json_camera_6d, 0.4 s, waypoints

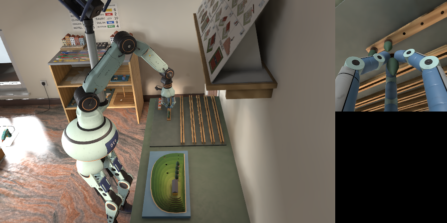R 9 -39 1761, 6 81 58, 88 -32 35, 9, tips 0 -10 146, 12 7 146, -11 6 147. Base. Camera 1909, -6 -82 -57
{"arm": {"position": [0.009, -0.039, 1.761], "rotation": [-0.467, -0.488, 0.737, 0.882, -0.315, 0.351], "gripper": 0.009, "thumb": [0.000, -0.010, 0.146], "index": [0.012, 0.007, 0.146], "middle": [-0.011, 0.006, 0.147]}, "base": [0.000, 0.000, 0.000]}

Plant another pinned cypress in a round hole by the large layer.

{"arm": {"position": [0.018, 0.009, 1.650], "rotation": [-0.467, -0.488, 0.737, 0.882, -0.315, 0.351], "gripper": 0.000, "thumb": [0.000, -0.003, 0.143], "index": [0.002, 0.002, 0.140], "middle": [0.000, 0.000, 0.140]}, "base": [0.000, 0.000, 0.000]}
